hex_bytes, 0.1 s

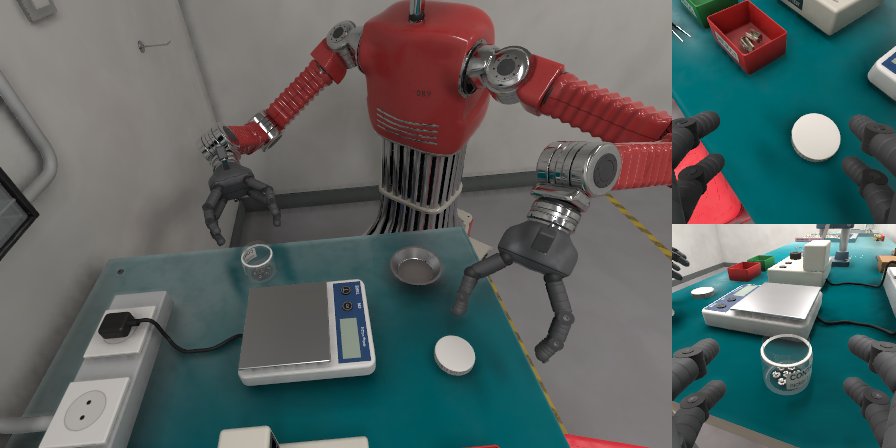R -202 451 509, 38 26 -89, -92 0 -40, 96, tips 18 -56 147, 18 56 147, -18 56 147, -18 -56 147. L 196 448 269, -46 68 -57, -79 -2 61, 96, tips 18 56 147, 18 -56 147, -18 -56 147, -18 56 147. Camera 525, -5 67 74, 100 7 0

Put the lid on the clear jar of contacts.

8008008008008008003CA80080080080080080080080080080080080081784B8117E680F8253D9800800800800800800800800800800800800
